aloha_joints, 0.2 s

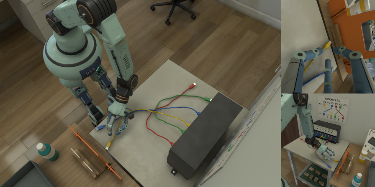R joints 1 42 121 79 -49 48, 441 -190 57, 24 -74 -63, -73 -57 39, 32, tips 0 -24 146, 21 12 147, -21 12 147. Torso joints 285. Base. Camera 825 -349 1016, -38 35 -86, 74 67 -5
[0.010, 0.729, 2.116, 1.385, -0.848, 0.831, 0.23, 0.000, -0.024, 0.146, 0.021, 0.012, 0.147, -0.021, 0.012, 0.147, 0.285, 0.000, 0.000, 0.000]

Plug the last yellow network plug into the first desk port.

[0.044, 0.759, 2.092, 1.338, -0.847, 0.845, 0.22, 0.000, -0.024, 0.146, 0.021, 0.012, 0.147, -0.022, 0.012, 0.147, 0.285, 0.000, 0.000, 0.000]
